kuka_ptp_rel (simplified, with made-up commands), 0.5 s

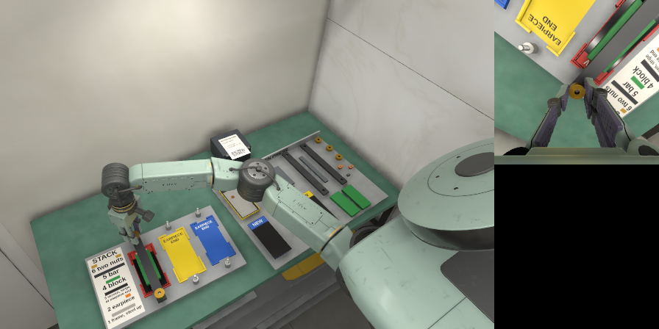R joints -9 97 -87 61 -85 96 -147, 723 419 65, 0 0 -100, -62 79 0, 26. Torso joints 589. Base. Camera 62 479 1021, 56 -39 -73, -53 -84 4

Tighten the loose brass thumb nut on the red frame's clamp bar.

PTP_REL {A1 0.23, A2 -0.43, A3 0.50, A4 0.52, A5 -0.54, A6 -0.03, A7 55.43}
GRIP(24.0)
SET_torso({t1 1.2})
